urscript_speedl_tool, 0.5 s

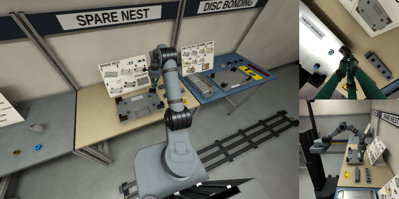R 39 680 681, 0 100 0, -35 0 94, 8. Base. Head -17 52. Camera 786, 0 78 62, 100 0 0

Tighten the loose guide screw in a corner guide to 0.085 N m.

speedl(in_tool([0.000, 0.000, 0.000, 0.00, 0.00, 0.87]), a=5)
rq_move(254)
set_base([0.000, 0.000, 0.000])
set_head([0.00, 0.00])
